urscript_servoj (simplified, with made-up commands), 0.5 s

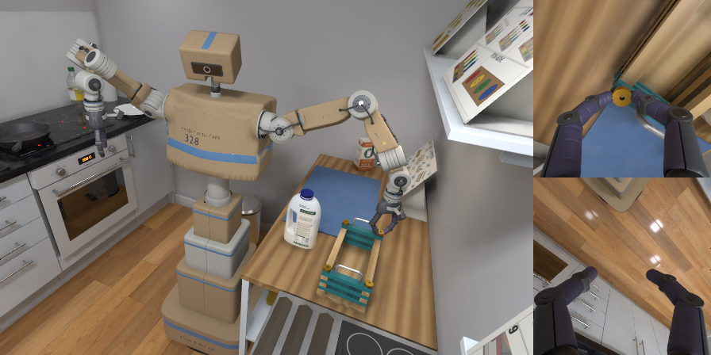R joints 151 45 -118 124 -84 42 123, 294 -311 332, 1 0 -100, 80 61 0, 62, tips 0 -40 146, 0 39 147. L joints 9 122 -74 88 -27 32 -154, 85 711 128, 0 0 -100, 53 -85 0, 19, tips 0 18 145, 0 -18 146. Torso joints 536. Base. Camera 1076 544 837, -83 -24 -50, -32 94 7
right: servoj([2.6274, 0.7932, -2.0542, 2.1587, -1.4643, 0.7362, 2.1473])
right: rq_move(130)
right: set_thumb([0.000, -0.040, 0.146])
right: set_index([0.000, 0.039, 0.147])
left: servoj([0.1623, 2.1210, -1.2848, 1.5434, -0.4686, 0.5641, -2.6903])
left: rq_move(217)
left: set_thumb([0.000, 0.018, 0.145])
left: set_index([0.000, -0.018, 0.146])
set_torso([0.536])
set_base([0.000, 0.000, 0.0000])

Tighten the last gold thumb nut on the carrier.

left: servoj([0.2510, 2.1040, -1.2838, 1.5300, -0.5724, 0.5513, -2.3233])
left: rq_move(205)
left: set_thumb([0.000, 0.022, 0.145])
left: set_index([0.000, -0.021, 0.146])
set_base([0.000, 0.000, -0.0002])
